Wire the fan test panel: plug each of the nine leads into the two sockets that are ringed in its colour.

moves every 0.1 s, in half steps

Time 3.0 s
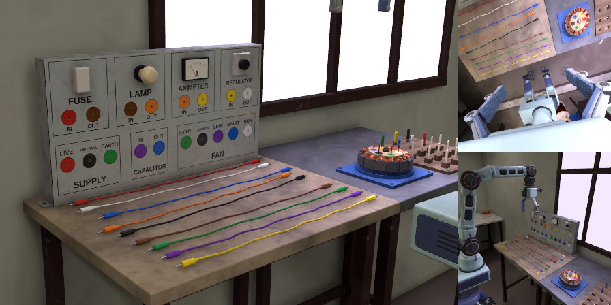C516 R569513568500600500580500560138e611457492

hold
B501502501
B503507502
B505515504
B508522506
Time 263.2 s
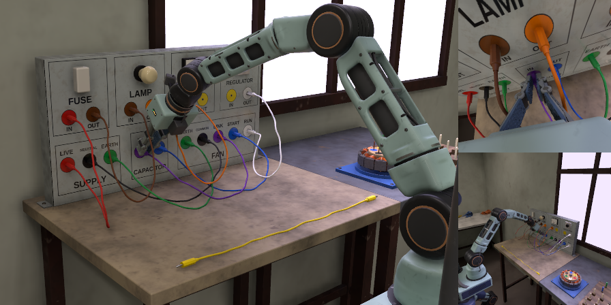C516 R451598599453571552577505563011e548519511

R484500517
hold
hold
hold
hold
R494500508
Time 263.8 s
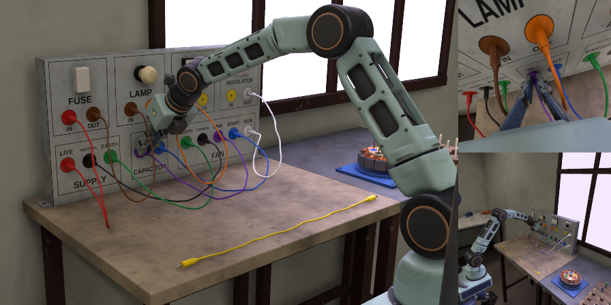C516 R451598599453572552577505564011e548520511

R502500499
R503500497
hold
hold
R501500498500500500513
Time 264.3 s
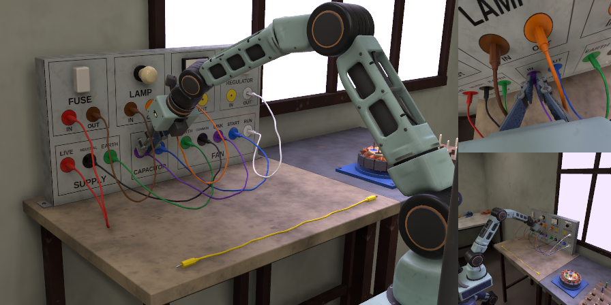C516 R451598599452570553577505564011e549518510

hold
hold
R500500500
R500500500
R503496497
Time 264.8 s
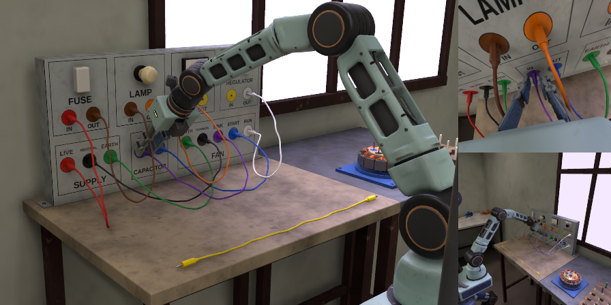C516 R451598599452570553577505564024e549518510

R506490494
R514478485
R523468474
R535452462
R544438453
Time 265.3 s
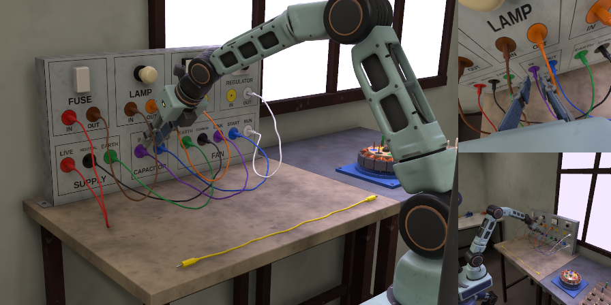C516 R457589592451569553577505564024e555512504

R551428447
R549430447499498498500
R540444454499490498500
R530460462499480498500
R519478473499470498500
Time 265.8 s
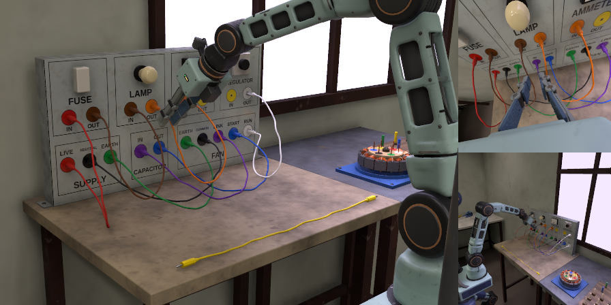C516 R468574579447570548570504572024e570503492

R512488478499464498500
R506494479499464498500
R506498477499462498500
R505502475500462500500
R506504471500462500500
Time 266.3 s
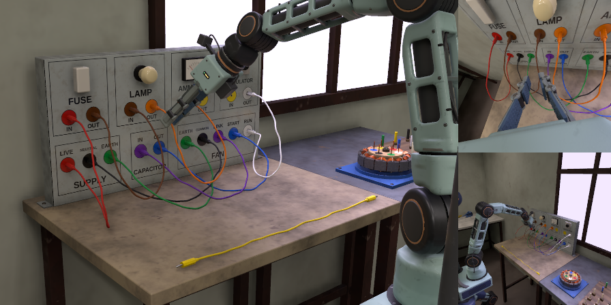C516 R470573573434570527542504591024e578503495

R504510459502462499500
R501518449502462499500
R500532439500464500500
R499542429500462500500
R499544427502462499500e515506523
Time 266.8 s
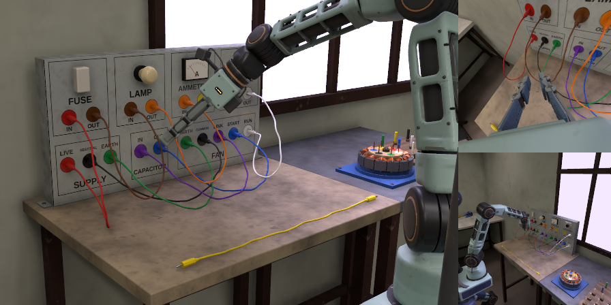C516 R470580557429570504508503600024e582504498

R499546427501464498500
R504546430499464498500
R505544427500462500500
R513542425500462500500
R517542419500464500500
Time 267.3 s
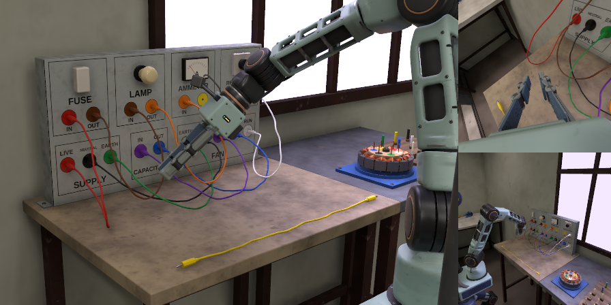C516 R472592537432570480474502597024e585506505

R526542413500464500500
R533540410502464499500
R539536409502466499500
R541534408500470500500
R544532411499472498500
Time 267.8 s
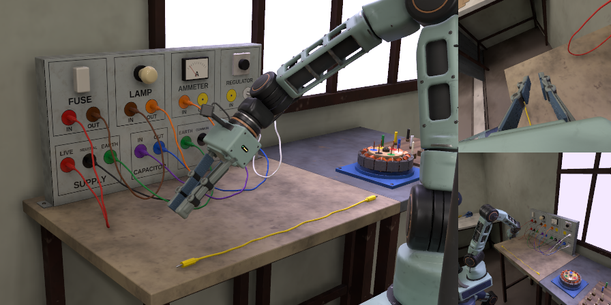C516 R481602512440570462446500584024e588506505

R542530418499474498500
R530526434500480500500
R516522457500488500500
R506516477499494498500
R500512492
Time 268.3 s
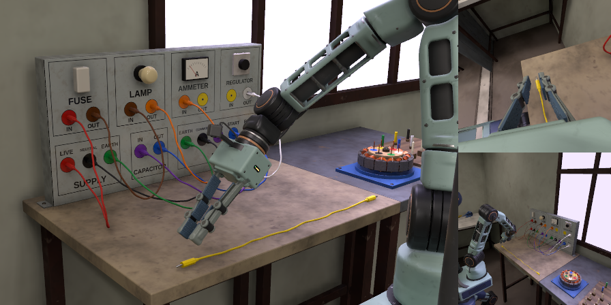C516 R486608499446571454436500576024e589506504

hold
hold
hold
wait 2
R498512501
R498524501501498502500
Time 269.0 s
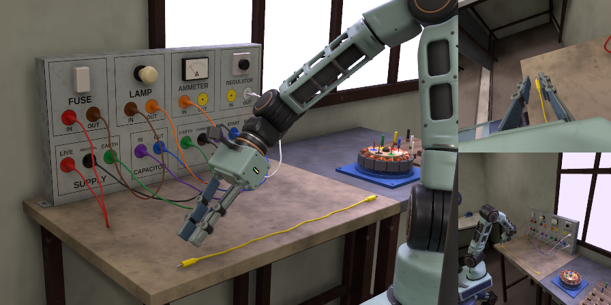C516 R486610499446571455436500577024e589506506

R500536500
R501542502500498500500
R500536500
R500526500500500500500
R500514500
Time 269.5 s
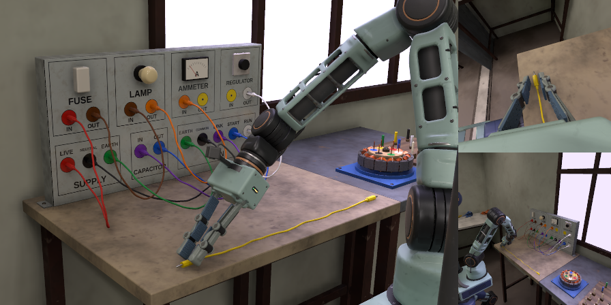C516 R486619499447570453434500575024e587512516

R501508502
R500504500
hold
hold
R500504500500500500490
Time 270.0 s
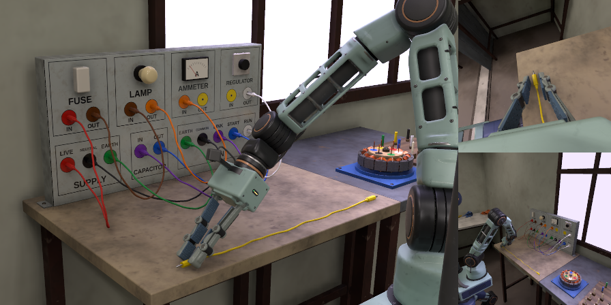C516 R486620499446570453434500575024e588512517

R500504500500500500490
R500504500499500498490
R500502500501500498484
hold
R502502499500500500500
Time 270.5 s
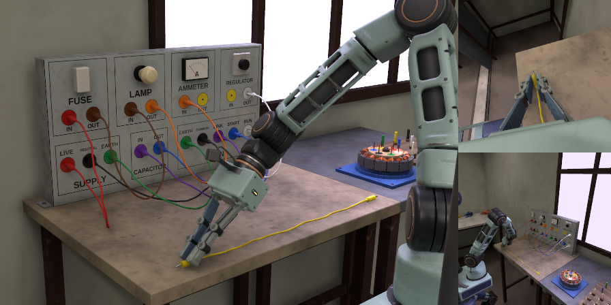C516 R486620499446571454434500576011e587512517

hold
hold
hold
hold
R502496499
R500490500
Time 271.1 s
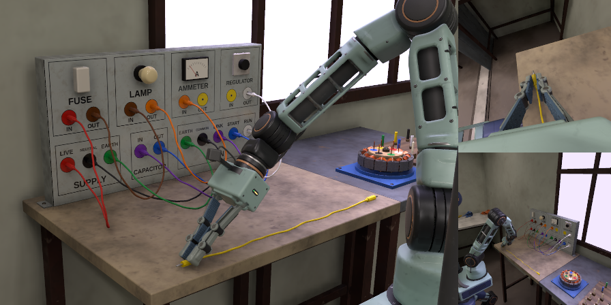C516 R486619499446570453434500576011e588512517

R497476509500502500500
R494462523500508500500
R489450547500514500500
R483446568500520500500
R481444583498524501500
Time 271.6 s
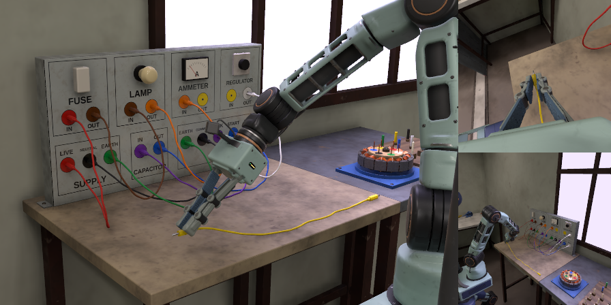C516 R484609509442571459442500582011e589508508

R483446587500526500500
R484446591500526500500
R486448592501528502500
R491454595501530502500
R496456597501532502500
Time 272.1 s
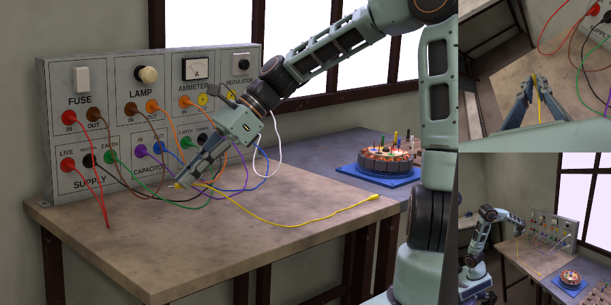C516 R480593537433570477468500595011e589505504

R504462601500534500500
R509468600500536500500
R515472598502536501500
R521472596502536499500
R527470594500538500500
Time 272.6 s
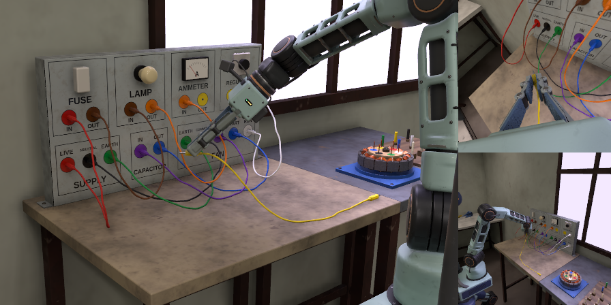C516 R485585563429571500501500600011e589505502

R527468590500538500500
R529462587502536499500
R529456587502536499500
R525454589501538502500
R523456589501538502500
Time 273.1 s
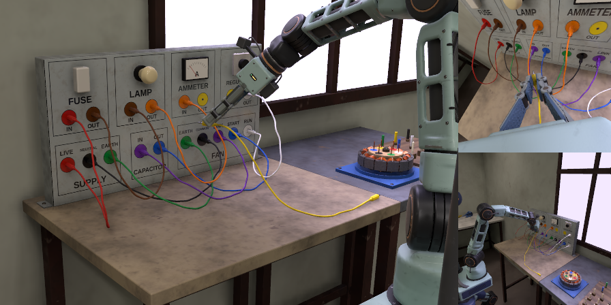C516 R493574588433570525535500594011e588504499

R520462592502538499500
R516468593502536499500
R510476595501536502500
R506482594501538502500
R494494592502538499500
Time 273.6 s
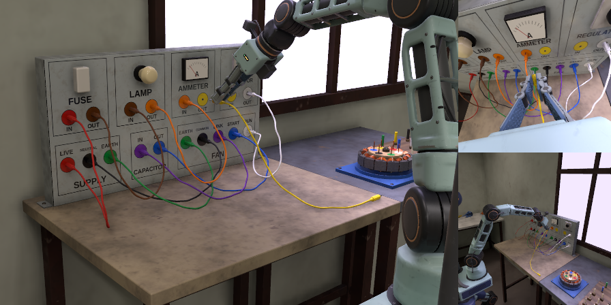C516 R496567613446570546565500576011e582507506

R484504584502534499500
R477516563502524501500
R477520541502512501500
R482516522
R490510509
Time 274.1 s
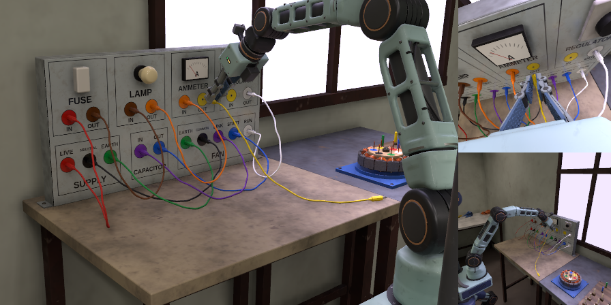C516 R491570626453570554575499566011e573512515

R497504503
hold
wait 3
R501500502
R499500504
R496498507500502500500
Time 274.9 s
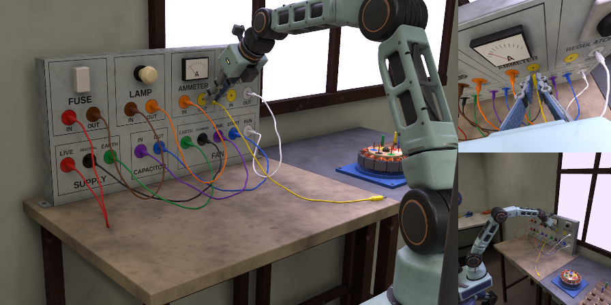C516 R491571627453570554575499566011e572513516

R494498508
R494500506
R494502508
R492500509
R492500509
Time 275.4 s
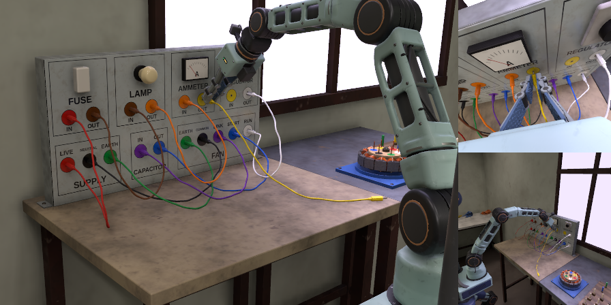C516 R489571629453570554576499566011e570515518

R492500509
R489500512
R488500514
R489500512
R486500515
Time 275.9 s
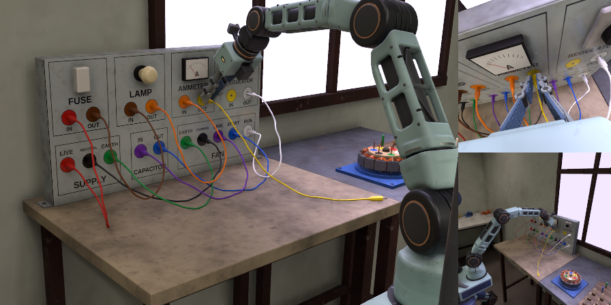C516 R488570630454571554576499566011e569516520

R484500517
R483500520
R480500523
R482502518503500503500
hold
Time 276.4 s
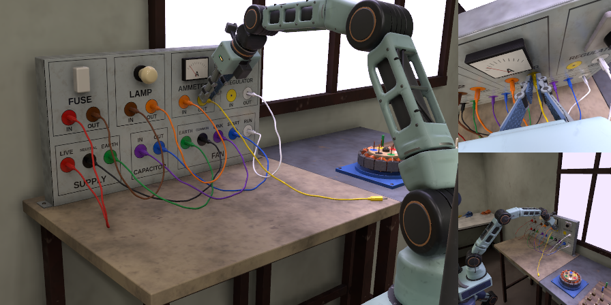C516 R487570631455572553575499566011e567518522

hold
R494502508
R500502500
R501502498
R501502498
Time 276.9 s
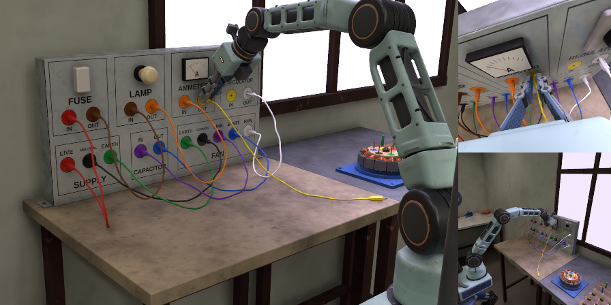C516 R487570631453570554576500566011e569516520

hold
hold
R501500498500500500516
hold
hold
hold
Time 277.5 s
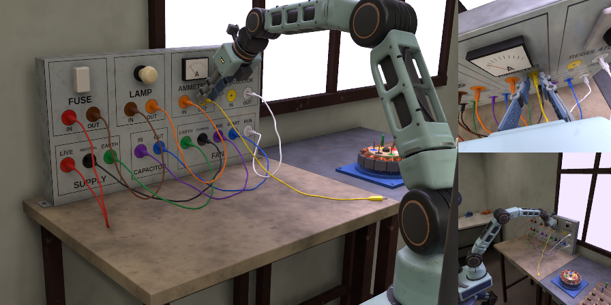C516 R488571631453570554576500566027e569516519

hold
hold
R502498499
R505494496
R511484488
R518472478
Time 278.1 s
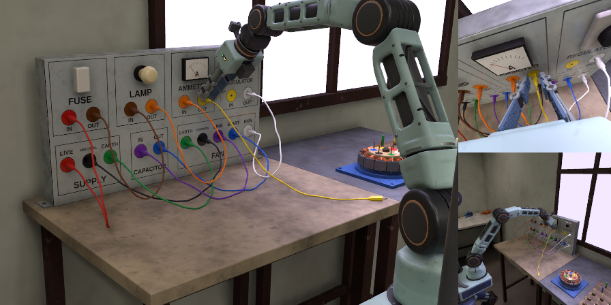C516 R489568629453570554576500566027e570515518

R531468470498508499500
R541468464498522499500
R549478462500534500500
R554490465500538500500
R556500470499538498500
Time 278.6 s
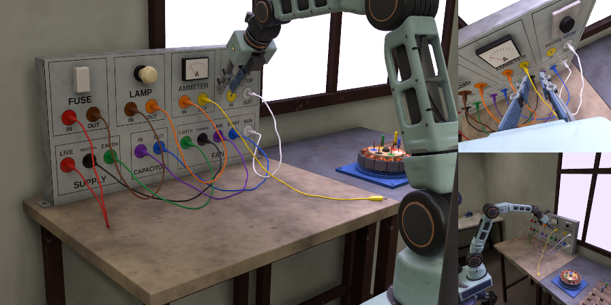C516 R500562620466570563588500548027e572507502

R555506475499538498500
R554510473499538498500
R557512474498538501500
R557514474498538501500
R558516476499540498500
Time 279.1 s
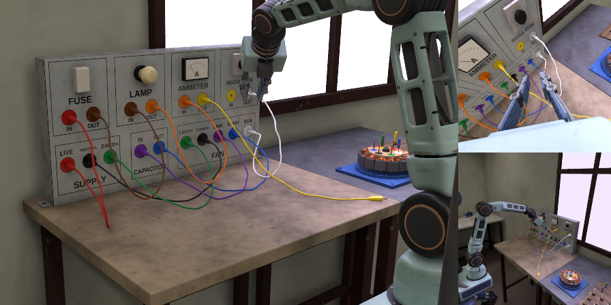C516 R517565612492570571599500511027e572503491

R558518476499540498500
R558520478498538499500
R560522478498538501500
R558526476500538500500
R559528476499538498500
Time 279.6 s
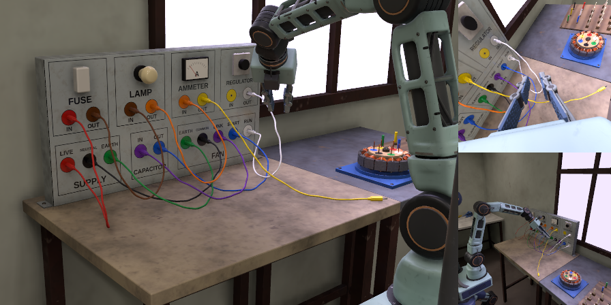C516 R531570606515570570598500479027e572502488

R561532475498538499500
R565532472498538501500
R570532468500538500500
R569530466500538500500
R569532466498538499500
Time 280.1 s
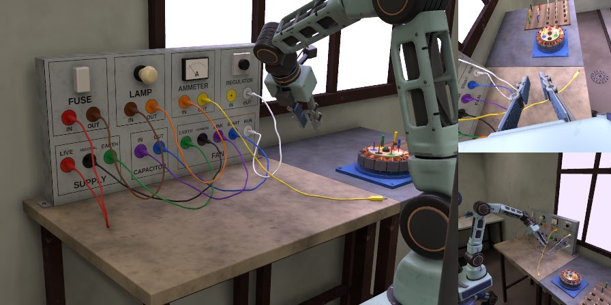C516 R551579597540570558582500443027e571502487

R573534465498538499500
R574536467500538500500
R574538467500538500500
R572542470498538499500
R573546473498538499500
